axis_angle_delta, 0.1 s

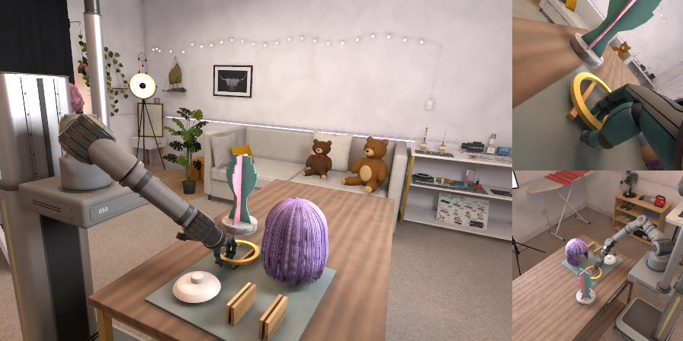R 467 130 32, 1 18 -98, 7 98 18, 29, tips 13 19 105, 18 60 106, 4 60 105. Base. Camera 874 -575 522, -40 88 -25, 90 42 5

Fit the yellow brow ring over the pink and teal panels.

position: 0.0 0.0 -0.3; rotation: -0.55 -0.81 -0.22 0.1; gripper: 2.9; thumb: 0.0 -0.1 0.0; index: 0.0 -0.1 0.0; middle: 0.0 0.0 0.0
base: 0.0 0.0 0.0
